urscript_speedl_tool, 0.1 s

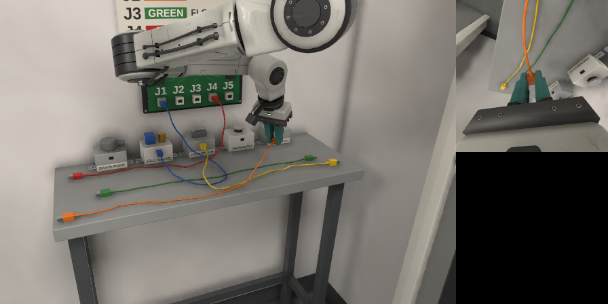R 143 415 1001, 17 94 30, -87 0 50, 17. Base. Camera 1371, 1 42 91, 100 -2 0

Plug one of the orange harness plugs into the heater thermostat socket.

speedl(in_tool([-0.022, 0.105, -0.005, -0.24, 0.00, -0.68]), a=5)
rq_move(255)
set_base([0.000, 0.000, 0.00])
